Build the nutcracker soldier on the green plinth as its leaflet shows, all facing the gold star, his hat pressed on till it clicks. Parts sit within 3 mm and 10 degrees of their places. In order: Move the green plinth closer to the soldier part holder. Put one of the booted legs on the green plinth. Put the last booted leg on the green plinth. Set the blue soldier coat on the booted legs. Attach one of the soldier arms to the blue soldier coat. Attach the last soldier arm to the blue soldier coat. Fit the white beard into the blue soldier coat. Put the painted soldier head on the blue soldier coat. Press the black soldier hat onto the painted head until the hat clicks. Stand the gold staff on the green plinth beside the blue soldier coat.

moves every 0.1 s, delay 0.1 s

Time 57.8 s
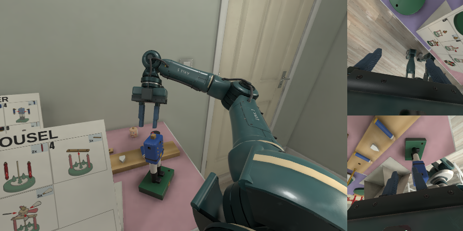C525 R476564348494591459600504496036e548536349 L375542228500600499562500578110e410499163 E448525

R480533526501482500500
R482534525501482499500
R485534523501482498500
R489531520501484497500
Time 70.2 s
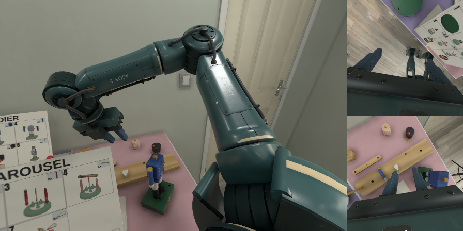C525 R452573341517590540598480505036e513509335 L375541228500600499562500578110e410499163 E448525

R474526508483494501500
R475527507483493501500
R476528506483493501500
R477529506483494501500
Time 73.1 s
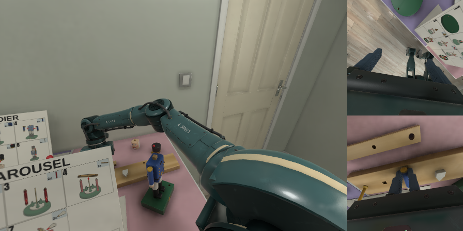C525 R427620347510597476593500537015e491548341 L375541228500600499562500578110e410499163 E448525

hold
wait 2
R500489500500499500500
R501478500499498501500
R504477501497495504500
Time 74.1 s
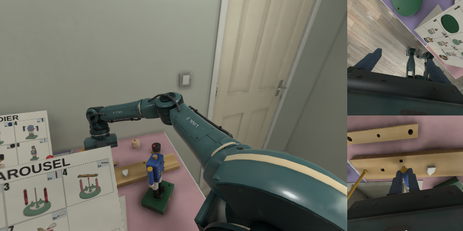C525 R431610348502595470584515552015e502544345 L375541228501600499562500578110e410499163 E448525

R516495501494486512500e530501511
R517496501495486512500
R517496500495486512500
R517495499496486512500
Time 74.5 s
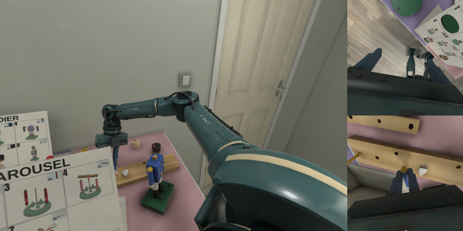C525 R438608348492592463567533567015e514545350 L375542228501600499562500578110e410499163 E448525

R517496499496486512500
R516495499496486512500
R516495499497486513500
R516494499497487513500
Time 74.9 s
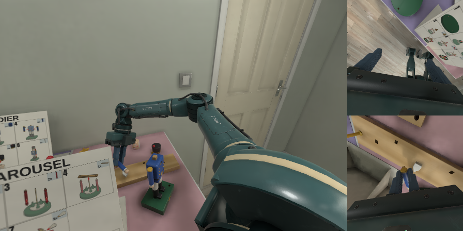C525 R445606348484588456544547577015e526547352 L375542228501600499562500578110e410499163 E448525

R516495499497487513500
R516494499497487513500
R516494500498487513500
R516494500498487513500
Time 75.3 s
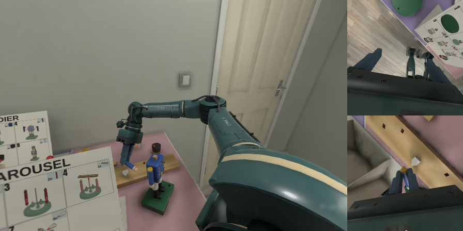C525 R452603348476583449519556581015e536550352 L375542228501600499562500578110e410499163 E448525

R516494499498486513500
R516494499498486513500
R516494499498487514500
R517493500497488514500
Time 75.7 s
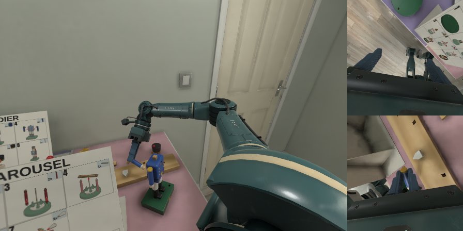C525 R459601348471576441491559580015e544552351 L375542228501600499562500578110e410499163 E448525

R516493500498488514500
R516493500498488514500
R516493499498487514500
R517493500498488514500
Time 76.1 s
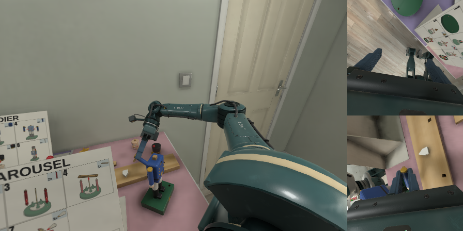C525 R466598348468567434465557575015e551554350 L375542228501600499562500578110e410499163 E448525

R516493500498488515500
R516493500498489515500
R517492500498489515500
R517492500497489515500
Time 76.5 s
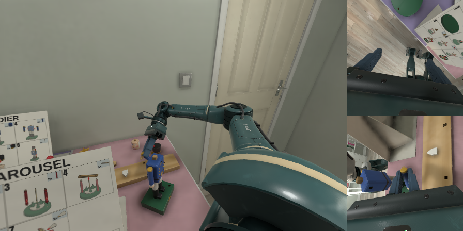C525 R473595348466558426441548565015e556555349 L375542228501600499562500578110e410499163 E448525

R516492501497489515500
R516492501498490516500
R517492500498490516500
R518492500497490516500
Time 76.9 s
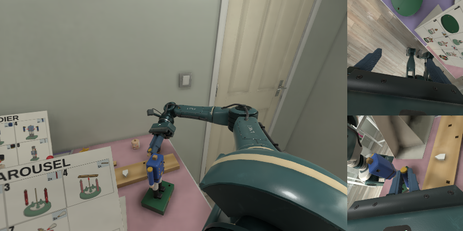C525 R480591348465547419422534553015e559556347 L375542228501600499562500578110e410499163 E448525

R517492500497491516500
R517492500497492516500
R516491499497492517500
R514492497497493516500
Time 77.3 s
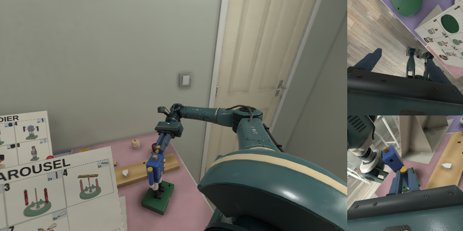C525 R488588348466535413410515541015e562557346 L375542228500600499562500578110e410499163 E448525

R512493494497494515500
R506494488497495511500
R500496484498497506500
R498499489499498503500
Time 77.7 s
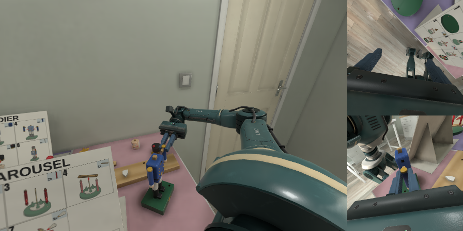C525 R490585343467526409406501535015e565557345 L375542228501600499562500578110e410499163 E448525

R499500496
R500500500500500500500
hold
R500500499
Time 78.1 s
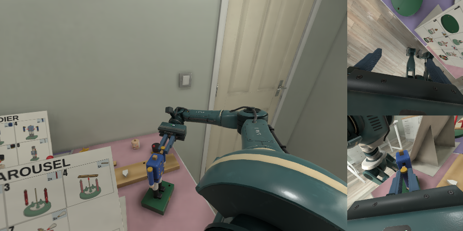C525 R490585342467525409406500534015e565557345 L375542228501600499562500578110e410499163 E448525

R497500495
R495500490501501501500
R496500491
R498500494
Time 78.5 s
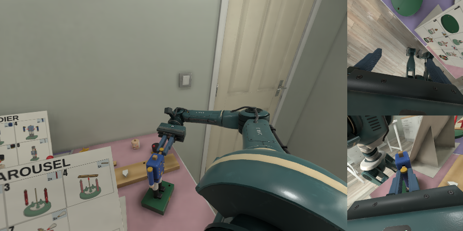C525 R489585339466526410406499535015e566557344 L375542228501600499562500578110e410499163 E448525

R499499496
R499499496
R498500495
R498500495
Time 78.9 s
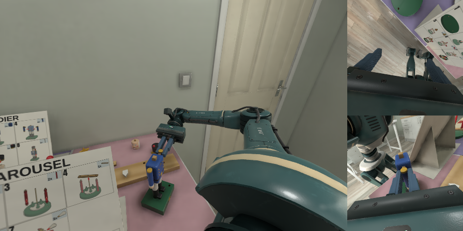C525 R488585337466526410406499535015e567557344 L375542228500600499562500578110e410499163 E448525

R499500495
R499500495
hold
R499501499
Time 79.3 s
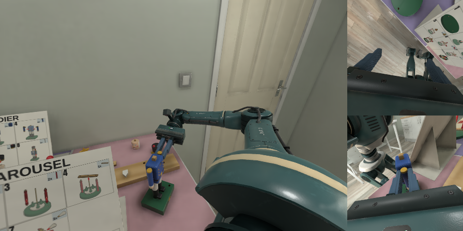C525 R488585336466526410406499535015e568557344 L375542228500600499562500578110e410499163 E448525

hold
hold
hold
R501500500500501500500
R501500500500503500500
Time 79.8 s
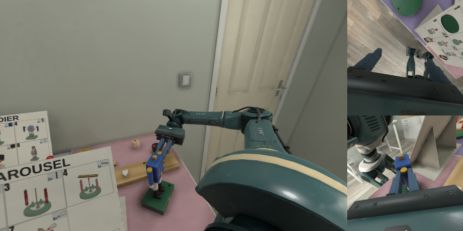C525 R488585335466526410406499535015e568557343 L375542228501600499562500578110e410499163 E448525

R501500499500504500500
R501500499500504500500
hold
hold
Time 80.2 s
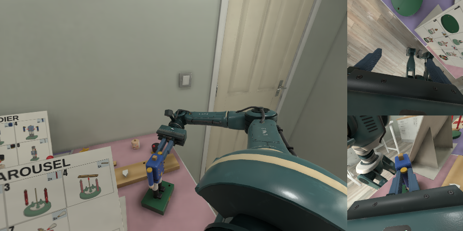C525 R488585335461526412408499540015e570556342 L375542228500600499562500578110e410499163 E448525

hold
R500500499500502500500
R501500499500503500500
hold
R500500500500501500500
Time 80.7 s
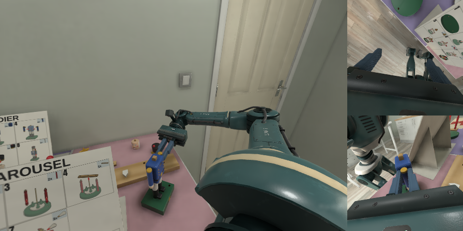C525 R488585335459526413409499542015e572555341 L375542228500600499562500578110e410499163 E448525

hold
R500500500
R500500500500500500514
hold
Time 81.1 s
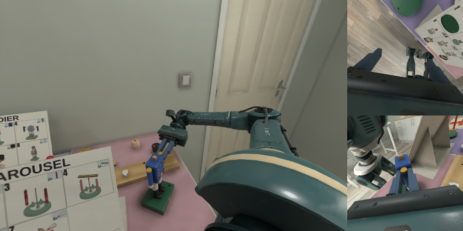C525 R488585335458526413410499543017e572555341 L375542228501600499562500578110e410499163 E448525

hold
hold
hold
hold
